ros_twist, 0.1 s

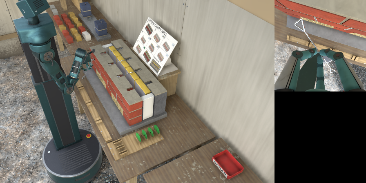R -86 294 1038, -14 17 -98, 95 -25 -18, 10, tips 0 -16 153, 6 4 151, -14 8 153. Base. Camera 1457 -116 2245, -64 35 -68, 48 88 0

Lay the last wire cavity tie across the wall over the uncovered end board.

twist: {linear: {x: 0.131, y: 0.151, z: 0.109}, angular: {x: -0.01, y: 0.28, z: -0.62}}
gripper: {position: 0.008}
thumb: {thumb_x: 0.000, thumb_y: 0.000, thumb_z: 0.000}
index: {index_x: 0.000, index_y: 0.000, index_z: 0.000}
middle: {middle_x: 0.000, middle_y: 0.000, middle_z: 0.000}
cmd_vel: {linear: {x: 0.000, y: 0.000}, angular: {z: 0.00}}
